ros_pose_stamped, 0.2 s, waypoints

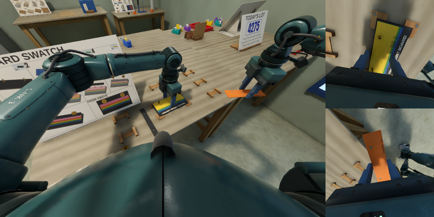R 440 -343 113, 0 1 -100, -100 -7 0, 41. L 479 -29 21, 0 0 -100, -86 -51 1, 58. Base. Head 0 52. Camera 105 0 420, 62 0 -78, 0 -100 0
right_pose: {position: {x: 0.4399, y: -0.3435, z: 0.1134}, orientation: {x: -0.731, y: 0.683, z: 0.002, w: 0.001}}
right_gripper: {position: 0.0410}
left_pose: {position: {x: 0.4792, y: -0.0294, z: 0.0212}, orientation: {x: 0.868, y: -0.496, z: -0.001, w: 0.003}}
left_gripper: {position: 0.0581}
base: {forward: 0.0000, left: 0.0000, turn_left: 0.000}
head: {pan: 0.002, tilt: 0.899}

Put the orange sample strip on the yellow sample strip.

right_pose: {position: {x: 0.4398, y: -0.3436, z: 0.1134}, orientation: {x: -0.731, y: 0.683, z: 0.002, w: 0.002}}
right_gripper: {position: 0.0329}
left_pose: {position: {x: 0.4790, y: -0.0297, z: 0.0218}, orientation: {x: 0.868, y: -0.496, z: -0.001, w: 0.003}}
base: {forward: -0.0002, left: 0.0001, turn_left: 0.000}
